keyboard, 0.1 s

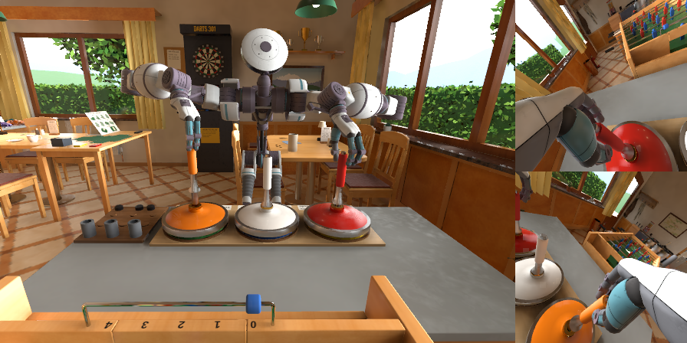R -237 169 881, -1 100 -2, 43 -1 -90, 22, tips 22 36 153, 30 78 154, 5 79 155. L 319 219 883, 1 100 1, -44 0 90, 50, tips 22 -23 153, 30 -93 154, 6 -93 154. Base. Camera 505, 0 29 96, 100 -1 0

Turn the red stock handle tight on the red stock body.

R> f2 x15
